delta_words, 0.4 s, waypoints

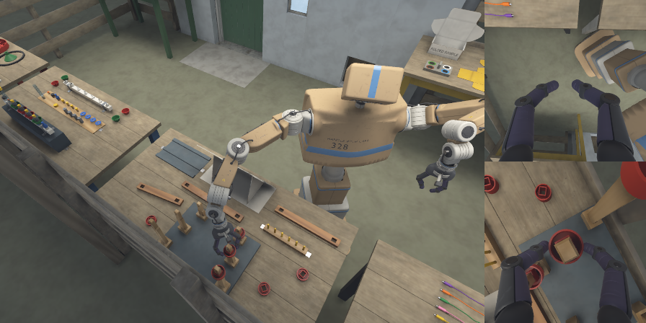R -101 1180 432, 19 91 -38, -91 2 -42, 52, tips 0 -33 146, 0 36 146. L 733 996 613, 4 100 -2, -85 5 52, 20, tips 0 19 146, 0 -18 147. Base. Camera 2200, -3 79 61, 100 4 0

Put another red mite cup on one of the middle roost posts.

R down 1 tipaway 0 open 17t500490500i500507500 L right 0 open 1t500500500i500500500 B500500500
